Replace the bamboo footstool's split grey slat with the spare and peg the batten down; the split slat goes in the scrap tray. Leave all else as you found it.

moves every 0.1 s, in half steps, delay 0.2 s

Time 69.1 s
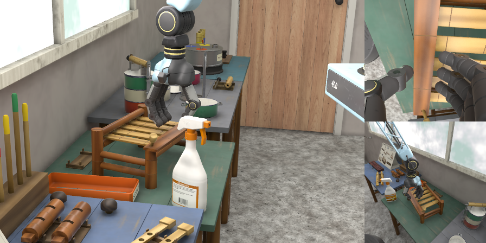C518 R496627639500600500409500541041t500467676i530531678m500531678r470531678e547459608

hold
Rt500497501i500505502m500503501r500505502
Rt500484505i500523504m500517504r500523504
Rt500462505i500556500m500538504r500557500
Rt500448500i500571488m500545501r500571488
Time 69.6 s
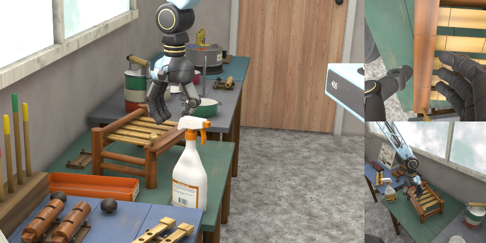C518 R496627639500600500409500541045t500465676i530534679m500533679r470534679e547459608

Rt500456496i500562480m500541496r500561480
Rt500472494i500540479m500525495r500539479
Rt500488496i500521485
Rt500495498i500508493r500511492
Ri500504496
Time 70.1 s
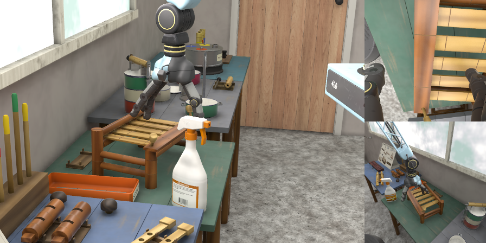C518 R496627639500600500409500541153t500411677i530619662m500588679r470618663e547459608

R506496512t500502499m500497499
R517492534t500506500m500493500
R528486561t500509500m500491500
R533480585498500503500t500510500m500490500
R537476597t500510499m500490499
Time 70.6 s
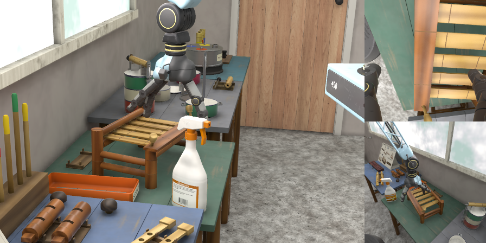C518 R498626644500600500409500541149t500413676i530625657m500585678r470624658e549458611

R541474602500500500500t500508499m500490499
R538476588t500507500m500490500
R532482572502502497500t500506500m500490500
R524488549t500507500m500489501
R511494522t500507499m500489500
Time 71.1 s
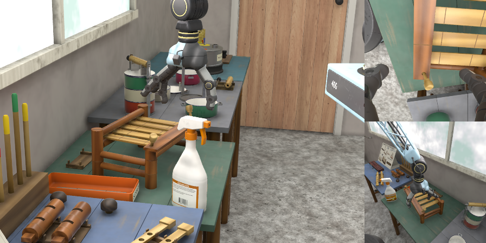C518 R507620666499600499409500540120t500425676i530625657m500569678r470624658e558457622

Rt500508499m500488500
Rt500508500m500489500
Rt500508500m500489500
R500500500t500509500m500489500
Rt500509500m500488500
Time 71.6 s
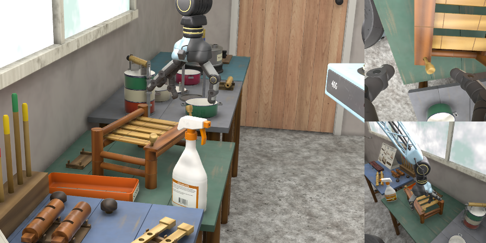C518 R509619671500600500409500541093t500436676i530625657m500552678r470624658e558457623

Rt500510500m500488500
Rt500509500m500488500
Rt500510500m500489500
Rt500510500m500495500
Rt500511500m500496500
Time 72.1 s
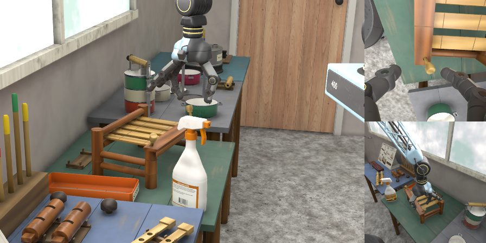C518 R509619671500600500409500541062t500448676i530625657m500534678r470624658e558457623

Rt500512500
Rt500512500
Rt500502499m500496499
Rt500508498i500496504m500486496r500498501
R499502504496500499500t500502500i500500501m500499500r500501499
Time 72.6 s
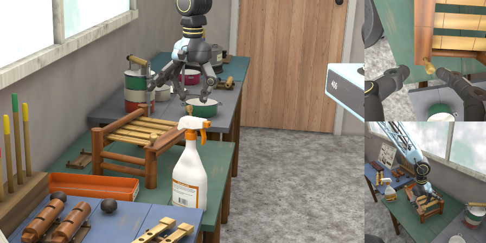C518 R509619671500600500409500541042t500464676i530625657m500529678r470624658e558457623

R495508514482500497500t500504500m500504501
R493514524470500494500t500503501i500501499m500507502
R491516530463500493500t500502499i500499500m500497499r500502498
R489516529463500493500t500499500i500500499m500501500
R491518523465500495500t500501500i500504497m500502500r500503497
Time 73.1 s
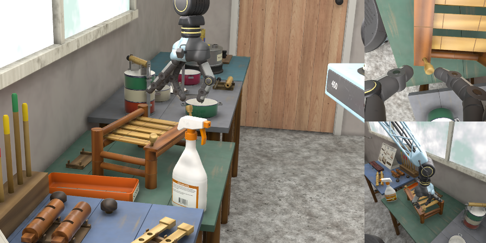C518 R508621674503599487409509541035t500468676i530623658m500527678r470622659e558464634

R494524515471500496500i500503497m500503501
R500530503482500497500
R504528491i500504496r500505496
R503518490i500503497
Ri500503497r500502498
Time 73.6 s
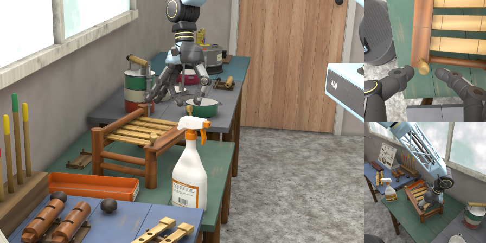C518 R507626677508593464410522537035t500469675i530619662m500528678r470622660e557476647

Ri500503497
Ri500503497
Ri500503497
R503498500
R506498499i500508493m500499500
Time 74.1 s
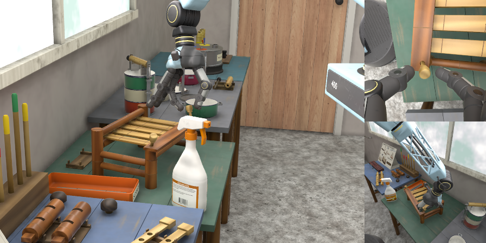C518 R507628676508593464410521537035t500469675i530616664m500528678r470624657e556477647

R506498499t500503501m500496500
Rt500507500m500492500
Rt500510500m500490500
Rt500511500m500489500
Rt500505500m500495500
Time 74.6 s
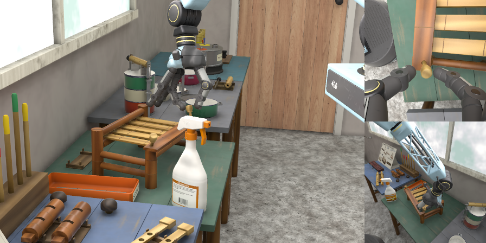C518 R508628676507593464410521537023t500475676i530621660m500521678r470624657e557476647

Rt500501500m500497499
Rt500508496i500501499m500484493r500496503
Rt500517492i500498502m500472486r500493506
Rt500522490i500494505m500466482r500492506
Ri500492506m500467483r500492506
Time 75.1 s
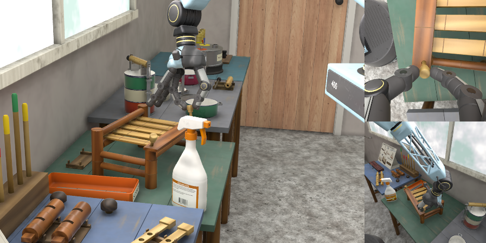C518 R508628676508593464410521537014t500479675i530620662m500517678r470621660e557476647

Ri500492506r500492506
Ri500494504r500492505
Ri500494504r500492505
Ri500495503r500492505
Ri500495503r500492505
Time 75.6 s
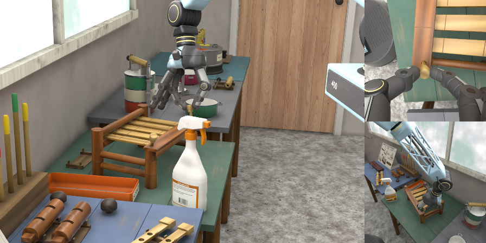C518 R508628676508593464410521537014t500480675i530609669m500516678r470608669e557476647

R500498497504500501500i500496503r500492505
R503496490519500504500i500495502r500492504
R505492482531500508500i500498501
R506490477539500508500
R507492480540500509500i500497501r500498501
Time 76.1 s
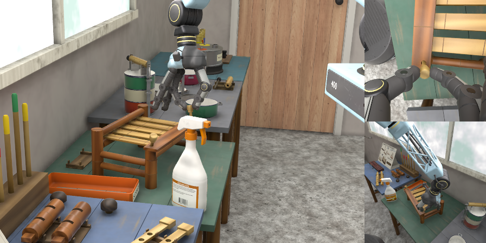C518 R508627675505597475409515539014t500480675i530602673m500516678r470597675e557471641

R505496479540500509500
R507494480536500508500
R502496487522500503500i500496502r500499500
hold
hold
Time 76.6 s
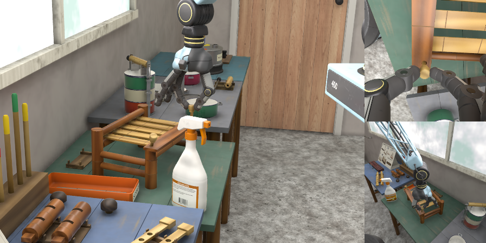C518 R510626671498600504409497541014t500480675i530598675m500516678r470595676e555460624

hold
hold
R501502498503500502500
R501504498505500506500
R502508497505500506500
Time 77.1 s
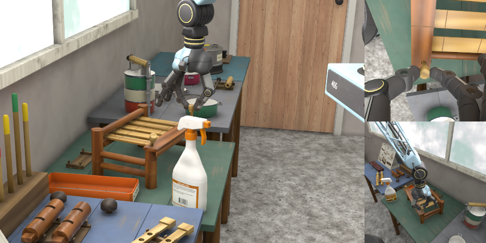C518 R509626671498600505409496541014t500480675i530596676m500516678r470594676e555460623

R500510500
R500512500
R500514500
R500516500
R500518500
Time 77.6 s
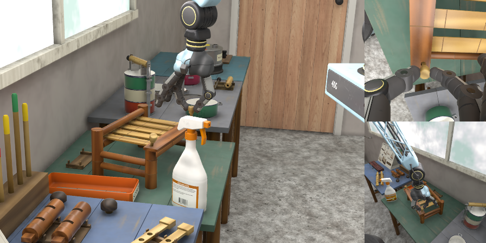C518 R510628671495600507409493541013t500480675i530596676m500517678r470594676e555460623

R500516500
R501518498
R500520500
R500500500
hold
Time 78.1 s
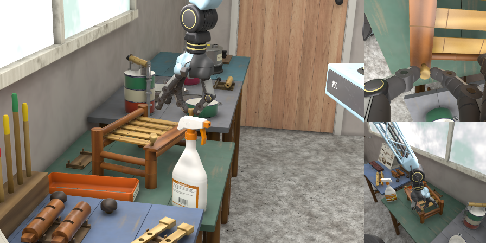C518 R509630671495600507409493541013t500481674i530596676m500517677r470594676e554461624

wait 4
Rt500519492i500499500m500468484
Rt500509497m500484494
R500500500t500499500i500501500m500499500
Ri500501500m500501500
hold
Rt500500499
Rt500499500m500501500
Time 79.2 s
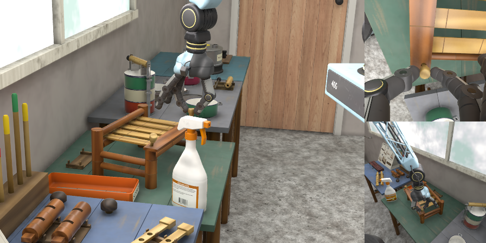C518 R510629671495600507409493541018t500478675i530596676m500519678r470594676e554461624

Rt500496500m500503500
Rt500496500m500503499
hold
R500494500498500499500t500497500i500514492m500504500r500514493
R500482500495500497500t500494501i500517490m500507501r500517491
R500472500493500495500t500490501i500516490m500509501r500517490
R499466502493500495500t500488501i500515489m500511500r500516489
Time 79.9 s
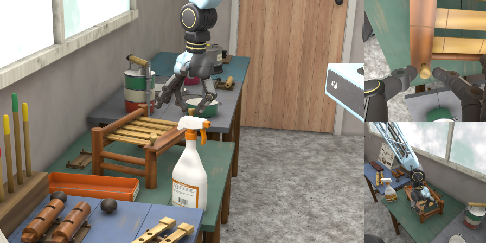C518 R510628671496600506409494541029t500473675i530606671m500525678r470605671e555460624

R493468503493500495500t500487501i500512490m500511500r500513490
R485472507493500495500t500487500i500509493m500512500r500510492
R475482512t500490500i500505496m500510500
R467492516t500494500
R463498518t500498500
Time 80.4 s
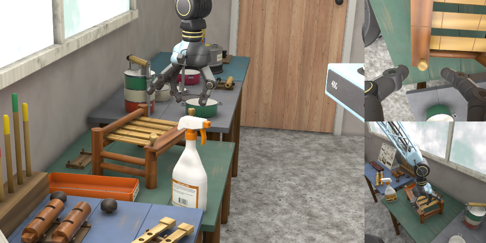C518 R507621672500600501409499541062t500456676i530624658m500541678r470623658e556459623

R462500520
R466504517
R475514512
R487516505
hold
